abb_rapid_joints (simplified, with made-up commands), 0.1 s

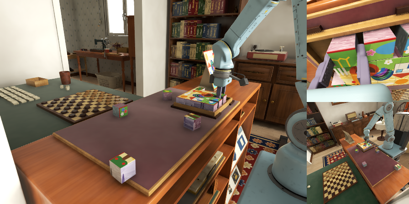R joints 22 10 -4 130 -10 46 -40, 373 -147 56, 0 1 -100, -2 100 1, 39. Torso joints 348. Base. Camera 125 609 309, 58 -74 -34, -78 -62 0
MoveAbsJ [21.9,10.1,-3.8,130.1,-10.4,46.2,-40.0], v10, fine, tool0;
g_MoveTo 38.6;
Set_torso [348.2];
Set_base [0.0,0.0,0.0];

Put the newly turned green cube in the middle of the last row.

MoveAbsJ [21.0,10.2,-3.5,131.1,-10.1,44.9,-38.4], v60, fine, tool0;
g_MoveTo 29.0;
Set_base [0.1,0.2,0.0];
